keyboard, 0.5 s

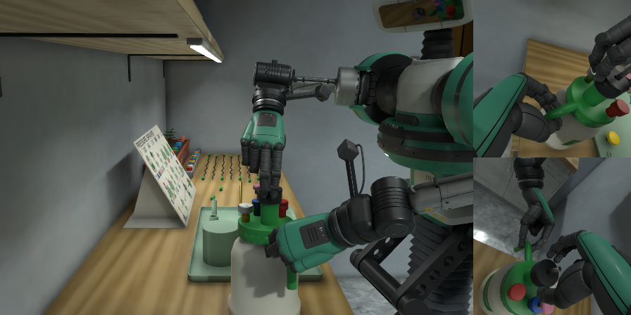R 63 208 764, -4 100 2, -13 1 -99, 49, tips 15 15 124, 24 79 126, 6 79 126, -10 42 59, -22 41 53. L 93 295 691, -5 58 81, 97 -17 18, 10, tips 15 -34 124, 23 -60 125, 6 -59 125, -10 -43 56, -22 -42 51. Base. Camera 474, 0 20 98, 100 -1 0

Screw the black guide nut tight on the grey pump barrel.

R> a1 r9 k1 q10 l3 z2 ring 0 0 5 little 0 -1 4 L> x10
